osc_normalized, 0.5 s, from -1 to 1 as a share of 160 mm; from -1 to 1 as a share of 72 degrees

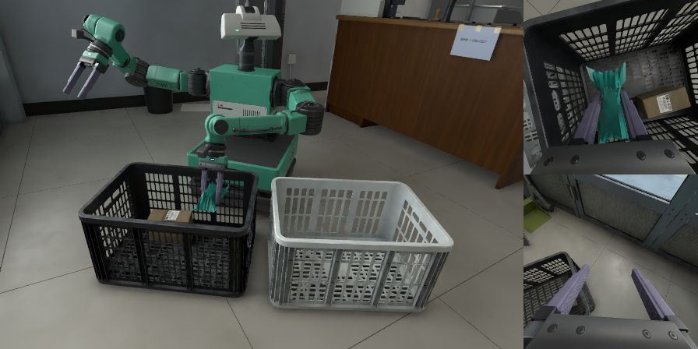R 481 -415 524, 64 -22 -74, -34 -94 -1, 80. L 504 45 253, 31 3 -95, 7 -100 -1, 34. Camera 1254 403 790, -85 -22 -47, -28 96 5

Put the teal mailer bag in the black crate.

[0.000, 0.000, 0.000, 0.000, 0.000, 0.000, -1.00, -0.001, 0.002, -0.727, 0.002, 0.003, 0.106, 0.21]
